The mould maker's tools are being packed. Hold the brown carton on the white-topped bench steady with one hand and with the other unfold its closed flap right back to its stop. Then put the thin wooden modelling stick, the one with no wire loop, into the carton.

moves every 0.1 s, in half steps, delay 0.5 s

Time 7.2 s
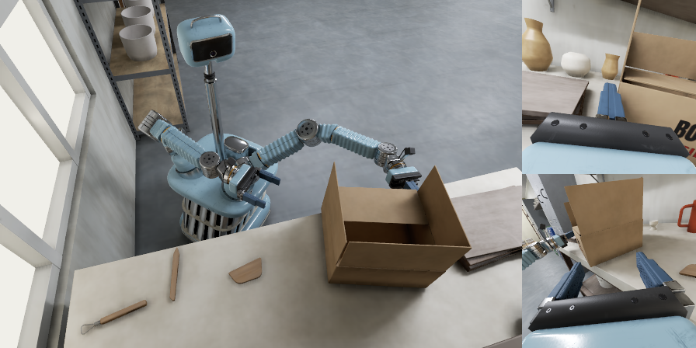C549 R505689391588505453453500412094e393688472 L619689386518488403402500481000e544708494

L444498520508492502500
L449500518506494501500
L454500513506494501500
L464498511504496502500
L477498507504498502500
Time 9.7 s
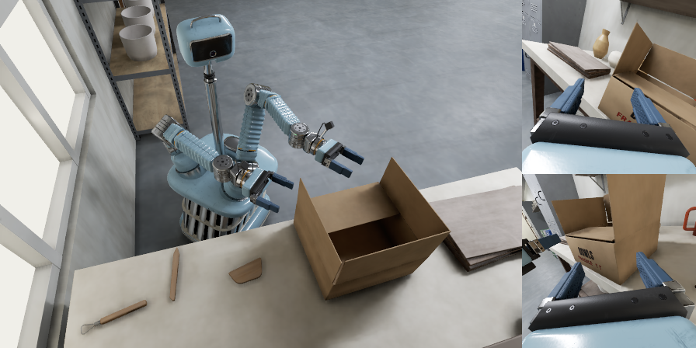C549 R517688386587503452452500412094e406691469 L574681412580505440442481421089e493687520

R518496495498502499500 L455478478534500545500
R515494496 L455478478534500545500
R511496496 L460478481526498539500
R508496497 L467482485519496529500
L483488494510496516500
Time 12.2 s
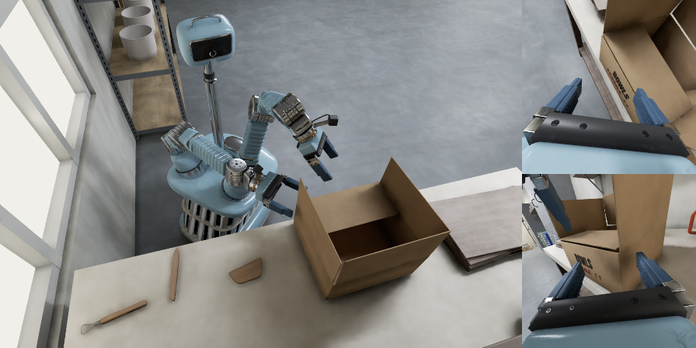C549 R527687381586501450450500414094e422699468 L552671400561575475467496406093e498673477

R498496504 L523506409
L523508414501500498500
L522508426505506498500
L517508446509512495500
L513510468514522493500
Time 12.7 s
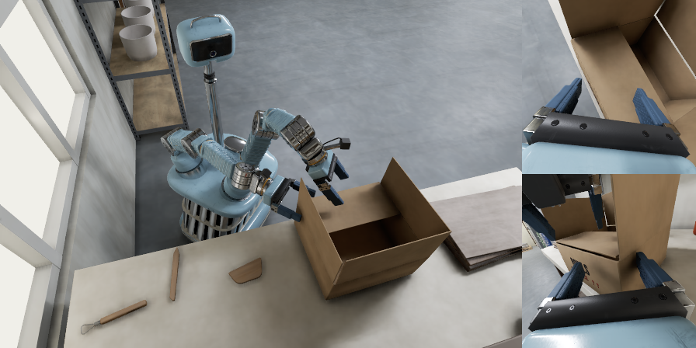C549 R532687378586501450450500414094e431706467 L558673378562575476468497405093e502676454

L510510487519528493500
L507508494520532494500
R498498504 L504508497520526496500
L500506504514516498500
L496502513508506502500
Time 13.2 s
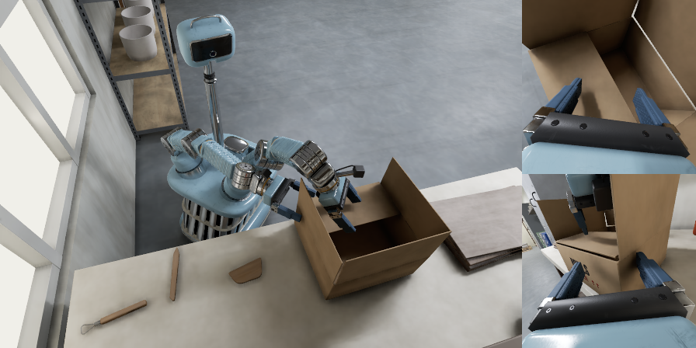C549 R532687378586501450450500414094e431706467 L562676362562575477463502407093e503685432

L494498522505498504500
L492496525504492506500
L492498527506490505500
L492500527506492505500
L491500529506492505500
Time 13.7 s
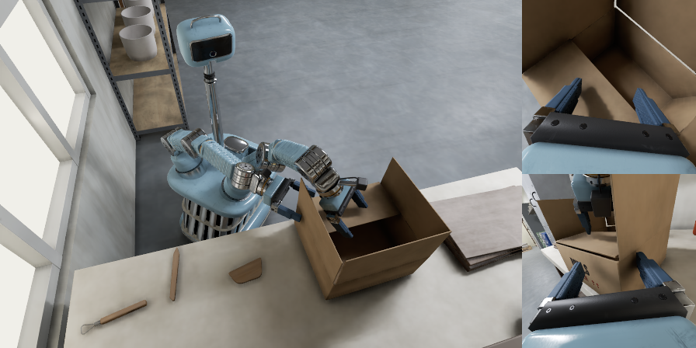C549 R532687378586501450450500414094e431706467 L564679361560576476446517418093e505687430

L492498527503490504497
L492496521499484502496
L491492518493480501500
L490488517489476499500
L489484519487472498500
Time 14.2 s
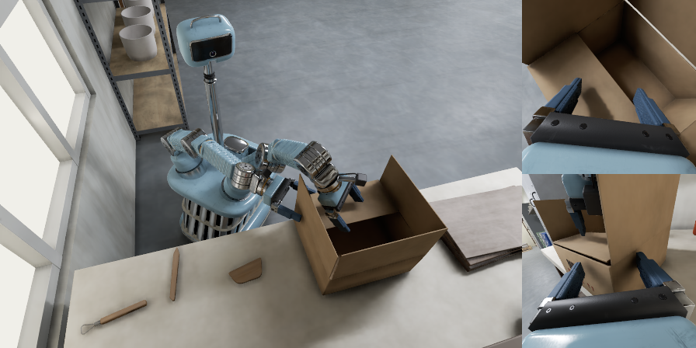C549 R532687378586501450450500414094e431706467 L562679366557580483450517415094e504687430

L487484518489472499500
L488484516489474499500
L489480515487480500500
L490476515487486500500
L491474514487490500500
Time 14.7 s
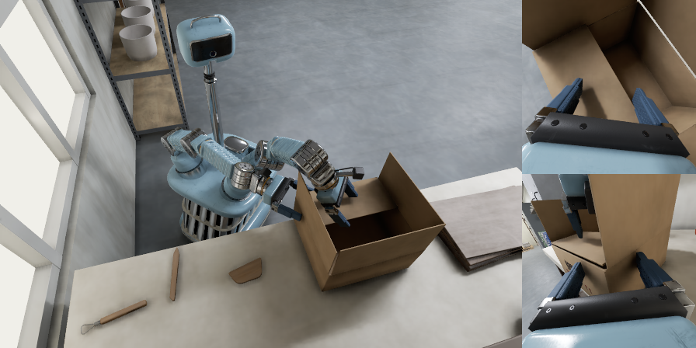C549 R532687379587501451451499413094e430706467 L560678370560579488467511406091e503685431

L493472514487494498500
L494468517489498495500
L494462522489502495500
L492456525486504498500
R499500497 L491452533484506501500
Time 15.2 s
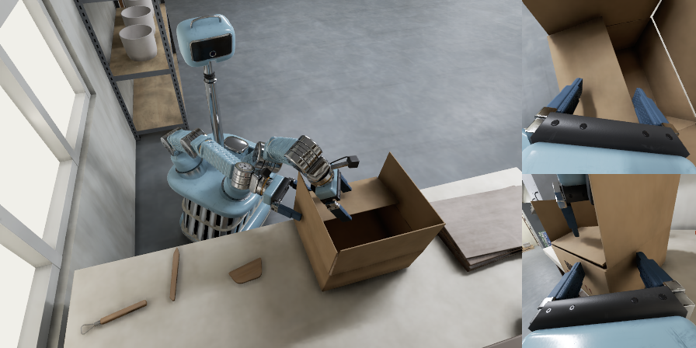C549 R532687379587501451451499413094e431706467 L558674372562578489482501402091e502686430

L488448543483508503500
L486448553483510507500
R500500496 L483452563483510512500
L480460570486512515500
L478472578491512518500
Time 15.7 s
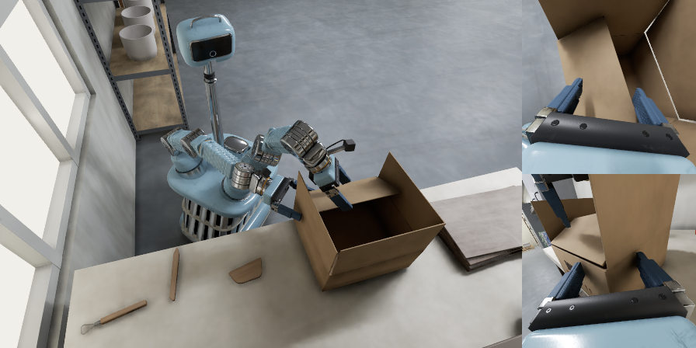C549 R532687379587501451451499413094e431706467 L557665376564574479482488402091e501682437

R501500498 L477484582499512517497
R502498501500502500500 L476498584510512511496
R502498501 L477514585519512507500
L478528583525510503497
L481536577528508502500
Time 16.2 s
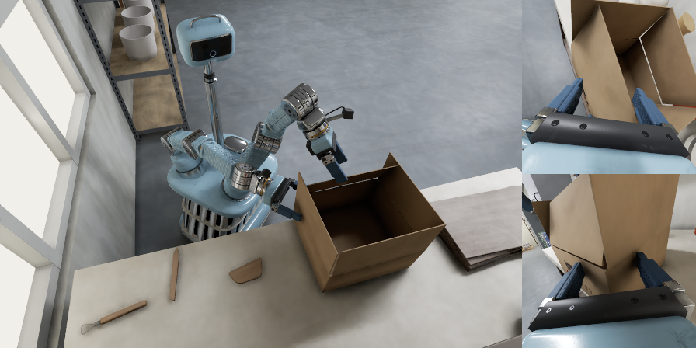C549 R532687378587501450450500413094e431707467 L553655391554576464476473407090e501677449

R499496502 L482538565528504502497
L487538551526502501500
L489534537521500501497
R499498502 L492526525515500501500
L495512515508500502500
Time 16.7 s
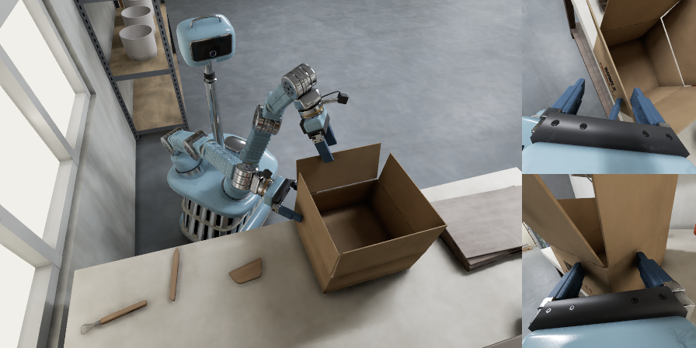C549 R533688378586501450450500414094e432708466 L548659410546584472469486406083e501674470

Le493498501
L499498502500500500497
L499498502500500500500
hold
L497496501
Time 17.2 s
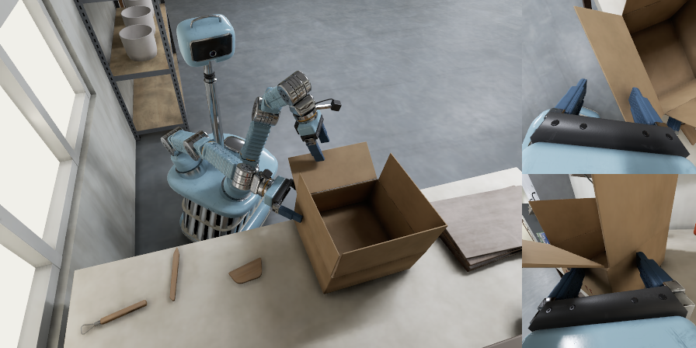C549 R533687378587501450450500413094e433709466 L546667418546588485469500405077e500674478

L488480488495508491500
R495496502 L474462475489518481496
R473494509500502500500 L458456462483526474500
R448494522501504498500 L449460454482530469496
R420496533501504498500 L437464446480532468500
R406498544500504500500 L428468441480532468497
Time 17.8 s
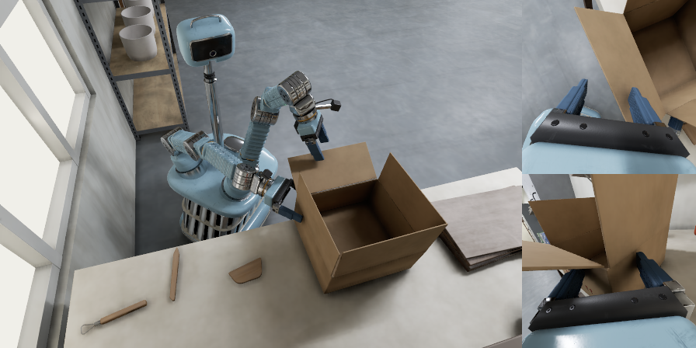C549 R533688377587501450450500413094e433709466 L545667418545588485468500405074e499674478

R399500545499506502500 L422476441481532471500
R399500545499506502500 L419484442483532474500
R395498539499506502500e359508479 L416490440488534479497
R391496534500508500500e376504501 L410498437493534483500
R389498529500510500500e388498517 L404510437498532490496
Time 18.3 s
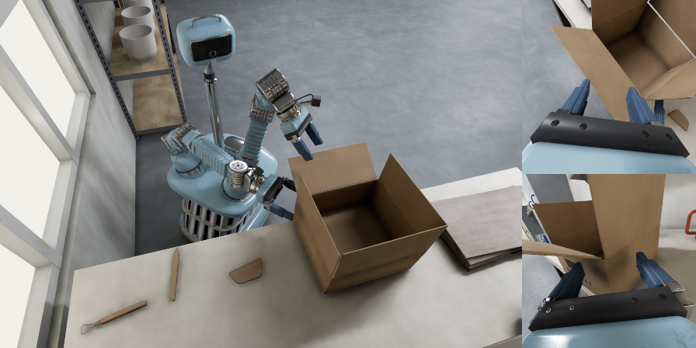C549 R522687381585500447447501415094e411694467 L534658407558572462447497415063e498674485

R385500523500512500500e395498525 L402520440504530497500
R384500516500514500500e403496536 L401530442512528503497
R384502511500516500500e410496544 L402536449518526509500
R383504508501518498500e416496551 L403544452524524514497
R381502508501518498500e421496558 L406550455529520518500
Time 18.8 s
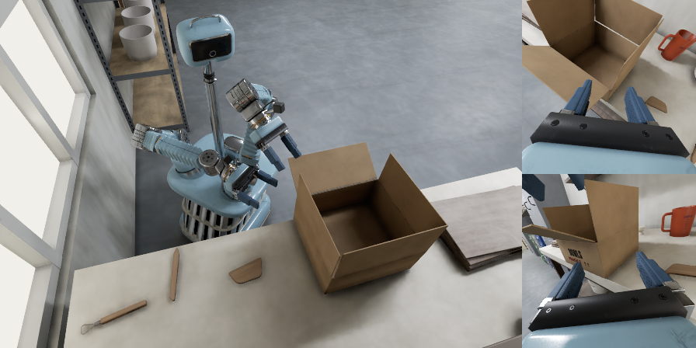C549 R496687391581501442442500419094e377695465 L513656391556555439426502433056e498674485

R381502508501518498500e427496565 L409554459530518521496
R381502508502518501500e432496569 L409556463532516522500
R381500508502518501500e436496574 L408558465532516522500
R379500507501518498500e443498577 L408558465532516522500
R381500508501518498500e449500580 L408556465531516519500
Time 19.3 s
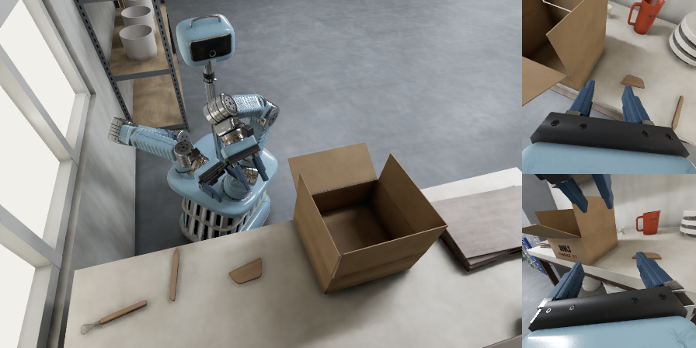C549 R468688395573501431431499427094e354694476 L489666377539567437413505451050e498673468

R381502508501518498500e456502579 L406554464527516517500
R395500507501516498500e464502571 L405552462521516512500
R413500505501512498500e472504558 L404550459515516510500
R443498504501508498500e483504536 L406548455508518506500
R471498501e492504516 L406546451501520503500
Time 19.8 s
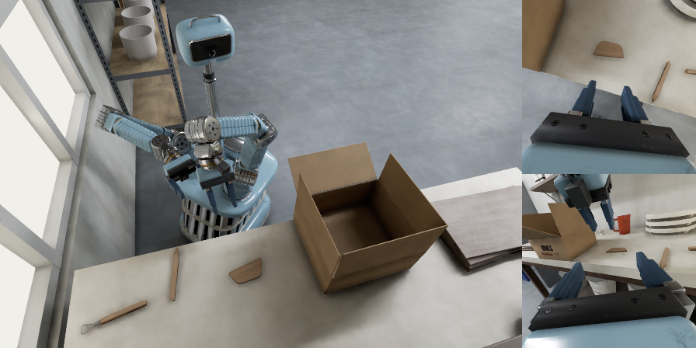C549 R439689397562501421421499438094e339693495 L466680367517587454406500465046e494677443

Re498502504 L416542453496522498500
R498496499 L438538459493520497500
L463528471492514498500
hold
hold
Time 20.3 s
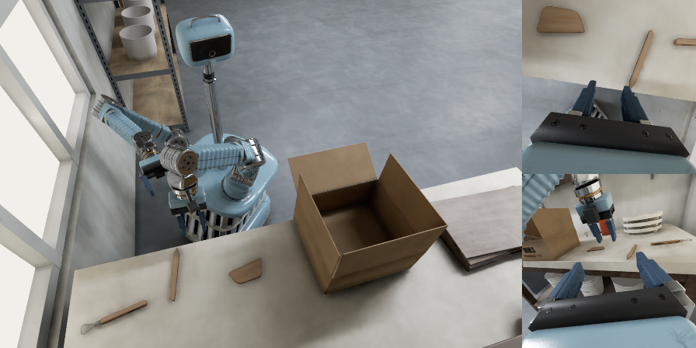C549 R418690399553501415415500447094e333693507 L443694357504594466403496478046e482685425

L501496503500500500500
hold
hold
R499496502
hold
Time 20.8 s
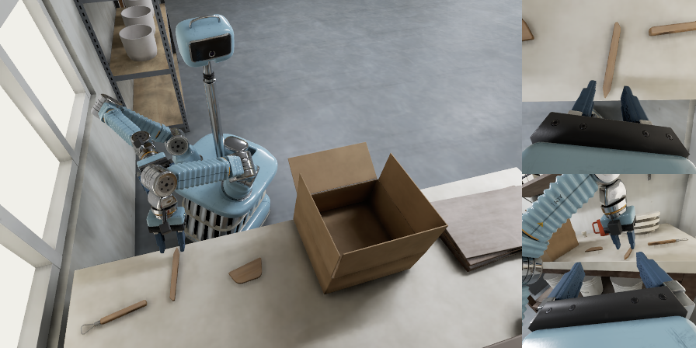C549 R418689398553501415415500447094e333693507 L431701349501593462401497490046e478688420

L502496501
hold
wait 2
L502510496
L502522492
L503530488
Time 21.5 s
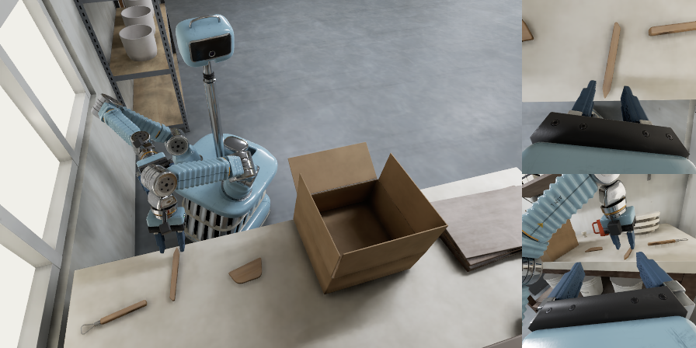C549 R418689398553501415415500447094e333693507 L431701349501593462401497490046e478688420

L502530487
L501528489500502500500
L502526492
L503514495
L501504498
hold
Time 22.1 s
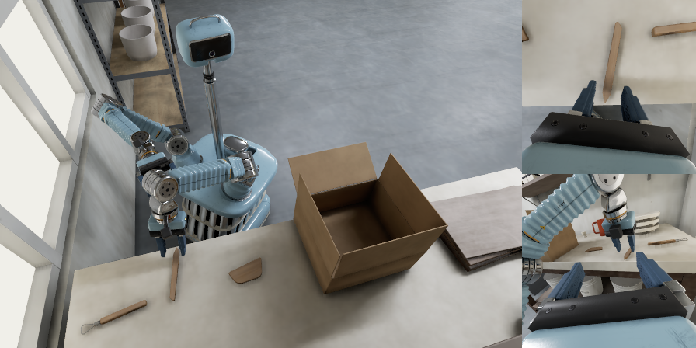C549 R418689398553501415415500447094e333693507 L432706347501593462401497490046e481689420

L499496502500500500496
L501496503
L501496503500500500496
L501496503500500500496
L499496502500500500496
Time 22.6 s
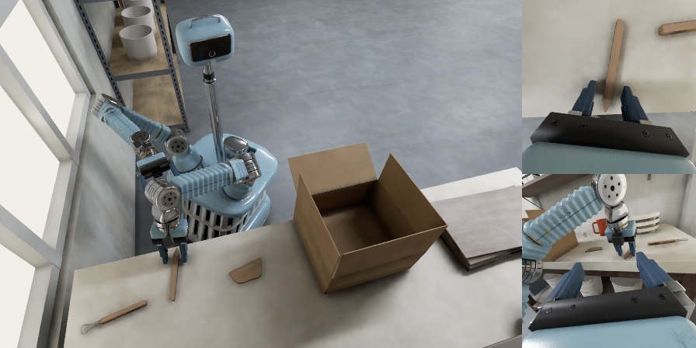C549 R418689398553501415415500447094e333693507 L432711345501593463400497491046e482689419

L499498502500500500496
L501498503500500500496
L501498503500500500496
L501496503499500502496
L499496502497500501496
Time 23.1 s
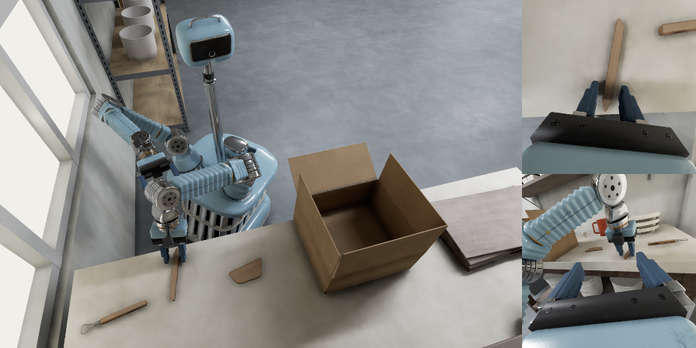C549 R418689398553501415415500447094e333693507 L432711345501593463400497491036e482689419

L501496503498500499496
L501496503500500500496
L501496503500500500496
L500496500500500500496
L499498502500500500496
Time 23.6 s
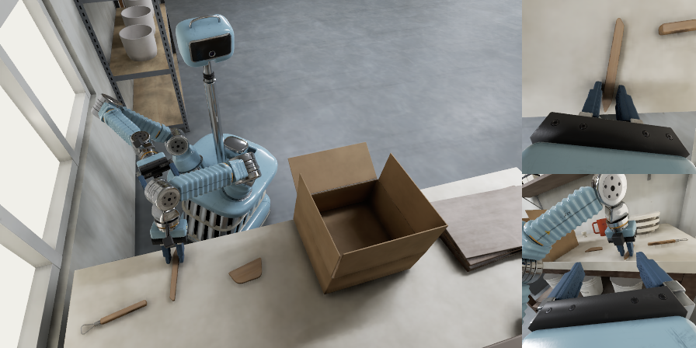C549 R418689398553501415415500447094e333693507 L432711345501593463400497491026e483689419

L501498503500500500496
L501498503
L501498503500500500496
L500498500500500500496
L500498500500500500505
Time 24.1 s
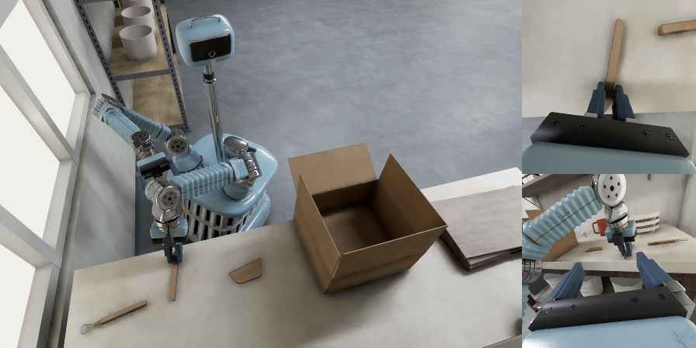C549 R418689398553501415415500447094e333693507 L432710345501593462400497491017e482689419

hold
L501498503
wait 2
L515470510496490500500
L532442515490478502500
L555420524484468501500
L569418526482464500500
L578418531479462501500
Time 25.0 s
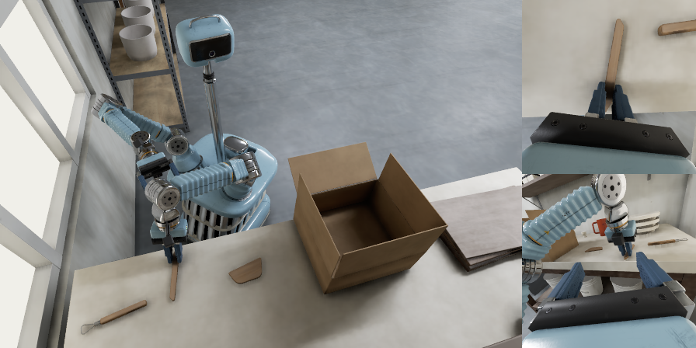C549 R418689398553501415415500447094e333693507 L432710345501593462400497491017e482689419

L583420531479460501500
L583424531481458502500
L582424528480456504500
L581424530480456506500
L581424530480456508500
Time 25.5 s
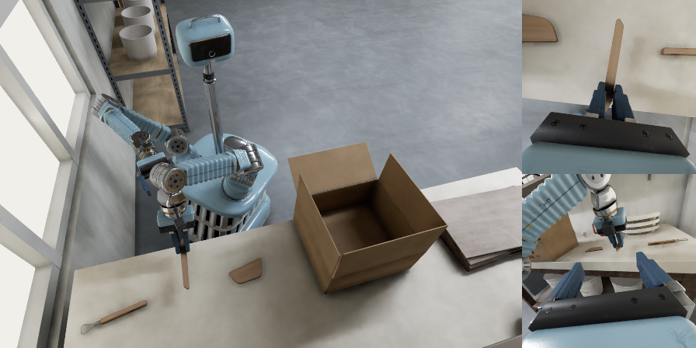C549 R418689398553501415415500447094e333693507 L443696350509588454405494470017e486683429

L581426530479458512500
L581426530478458514500
L580426532476460513500
L578426531475462515500
L580428532475464515500
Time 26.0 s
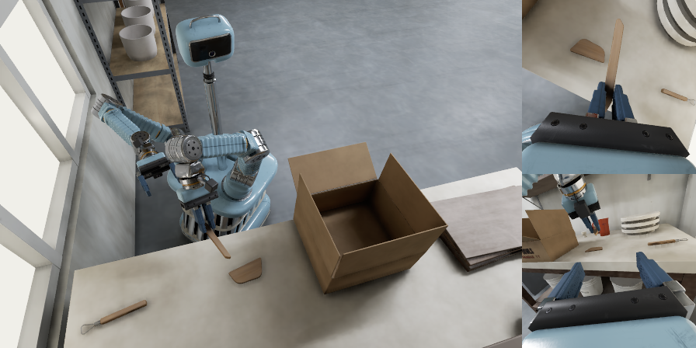C549 R418689398553501415415500447094e333693507 L463678356524580445422483440017e489679438

L582430532473466516500
L586434534470468517500
L587436537468470516500
L591438537468472516500
L591442537466474515500
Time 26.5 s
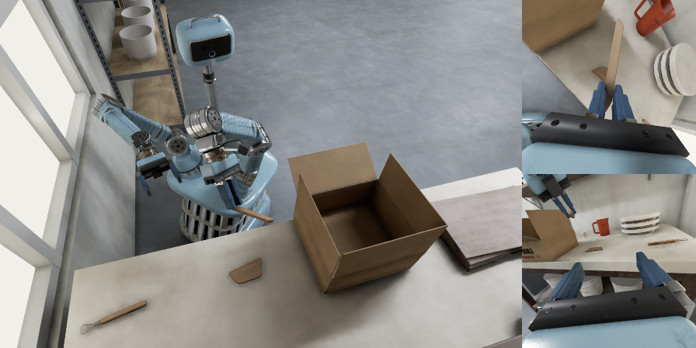C549 R418689398553501415415500447094e333693507 L483660364534573441449461423017e491677443

L598450536466476515500
L602458537466476515500
L605472535468476516500
L608488534470476517500
L609510527475476519500
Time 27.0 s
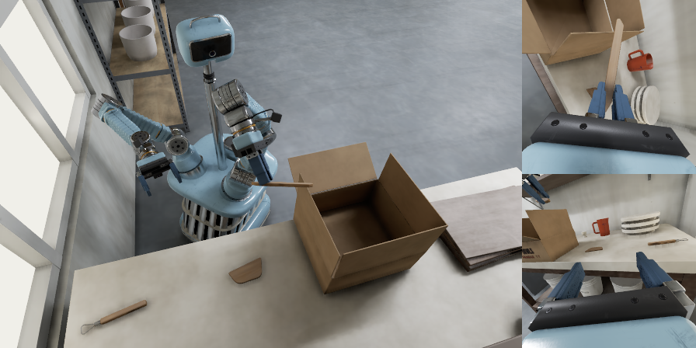C549 R418689398553501415415500447094e333693507 L504645372540562433477436427017e496675453

L604532519482476525500e516502550
L590556505493476530500
L576576494500474533500
L557590483507476537500
L542596478512476539500
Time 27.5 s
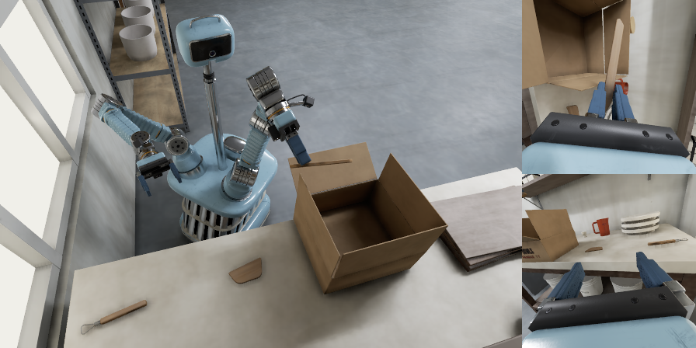C549 R418689398553501415415500447094e333694507 L530638380547549427501417445017e502675470

L526598473514476540500
L515598469516476541500
L507596468517476539500
L500590467517478539500
L495580469514480536500
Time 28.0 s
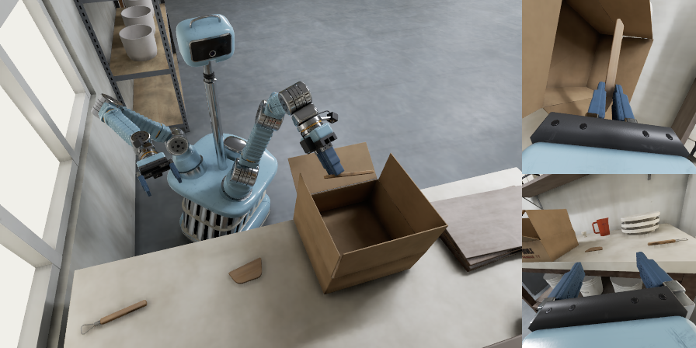C549 R418689398553501415415500447094e333694507 L550656378547560436535420451017e505675470

L492566474510482529500
L493552481508484521500
L494542484506486516500
L496534489503488512500
L497526492502488510500
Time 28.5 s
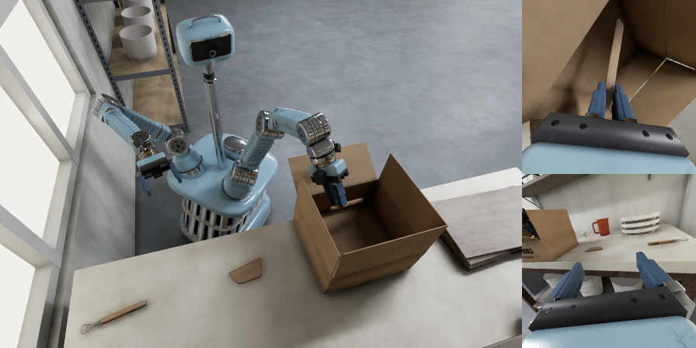C549 R418689398553501415415500447094e333693507 L553680370534582454568445452017e505677456

L499512497
hold
hold
hold
hold
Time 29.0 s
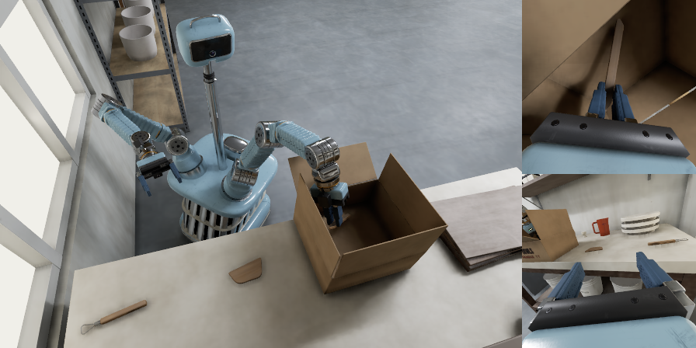C549 R418689398553501415415500447094e333693507 L552692365526589462581459458017e505678450

L496496503
hold
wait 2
L499496502499500502523
hold
L499496502500500500500
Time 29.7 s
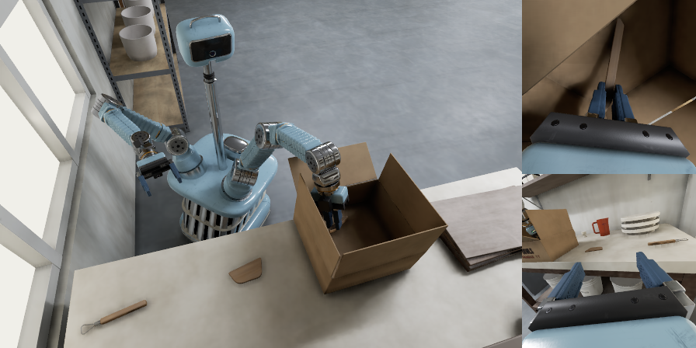C549 R418689398553501415415500447094e333693507 L552694365525590463583461461017e505679449

hold
hold
hold
L497476512501510494500
L494454522500520487500
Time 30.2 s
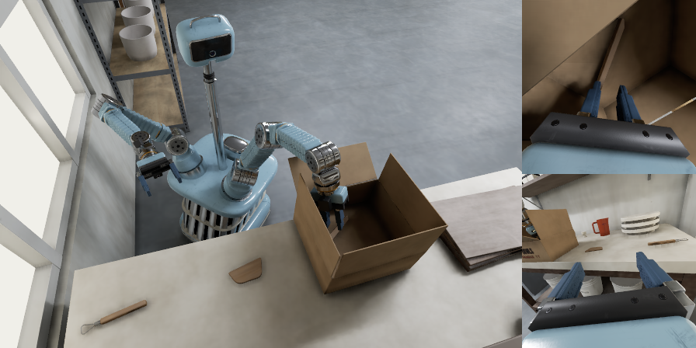C549 R418689398553501415415500447094e333693507 L551694365524590463583461461040e505679449

L493434534497530479500
L490428540497534474500
L487420545496540471500
L483416545495542469500
L480414546493542468500
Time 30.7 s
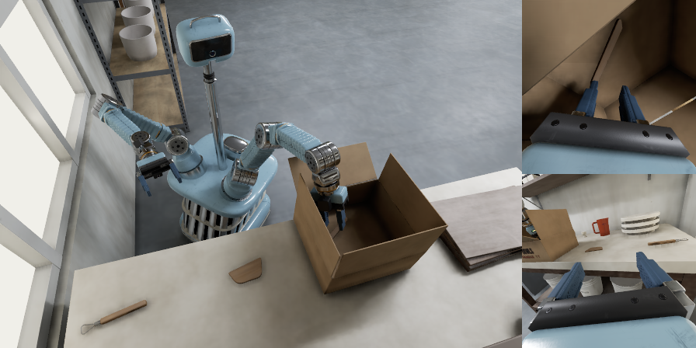C549 R418689398553501415415500447094e333693507 L551693365525589463582460459040e505679449

L477416544493542468500
L471418542495542469500
L465420541498544468500
L457424539499544469500
L450428536501544470500
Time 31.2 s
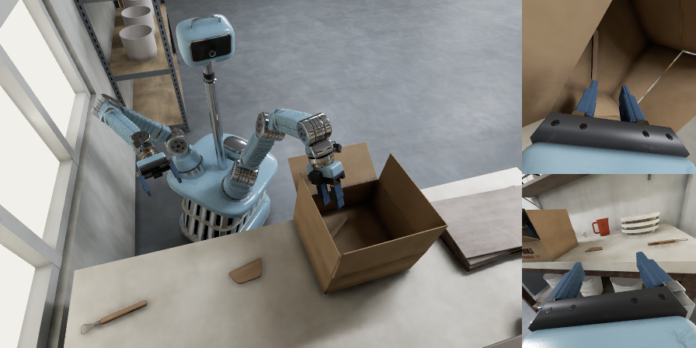C549 R418689398553501415415500447094e333694507 L548673375531581450551441437040e505676463

L437436530505544471500
L425450522511544472500
L413478510519542474500
L410506499526540477512
L415534488532536480500
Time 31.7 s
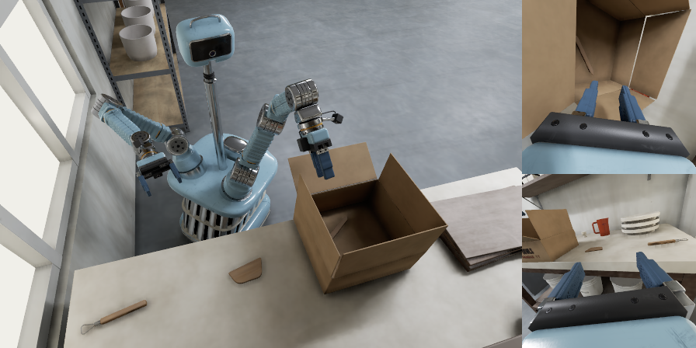C549 R418689398553501415415500447094e333694507 L541656384531571437513432428040e506676468

L424552484534534479521
L436566481535534477500
L447570481534536479511
L460572481533538478500
L471572482532540475511
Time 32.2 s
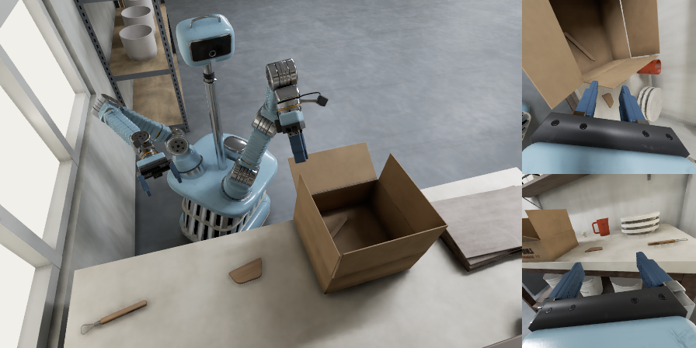C549 R418689398553501415415500447094e333694507 L520648388524574437466445424049e502675462

L480570482530542474500
L487568481530542474509
L493568477528540474500
L499570473529540472500
L507570468528538469500
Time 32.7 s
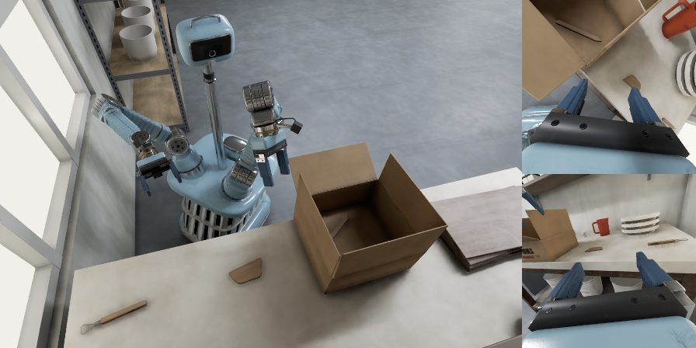C549 R418689398553501415415500447094e333693507 L507663383523585452438474426074e502675462

L512568466527534471500
L515560469523528475500
L515546478518522482500
L509526491510512489500
L504508497
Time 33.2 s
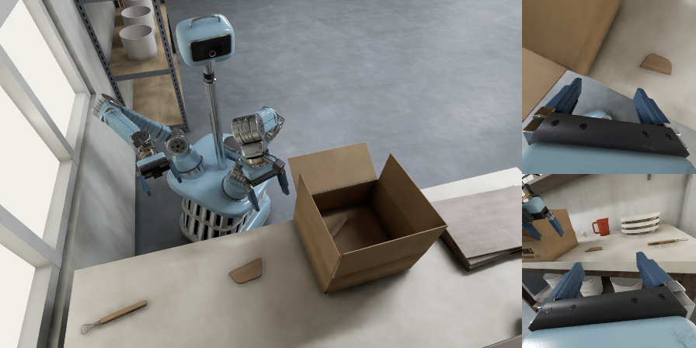C549 R418689398553501415415500447094e333693507 L504682377529589465414508450094e503675461

hold
hold
L514496507
L530496512500502500500
L541496517499506502500
